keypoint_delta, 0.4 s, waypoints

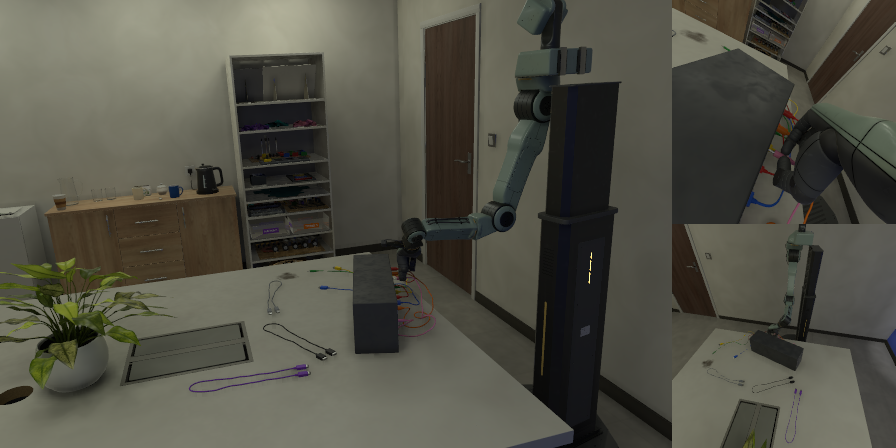R 210 710 1799, -10 100 0, 10 1 100, 0, tips 22 44 129, 25 65 131, 8 54 76, -13 52 68. Base. Camera 1574, -1 26 97, 100 5 0

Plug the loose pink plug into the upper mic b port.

R495496498501500501502500501t501510496i503486489m500500500r500500500 B500500500
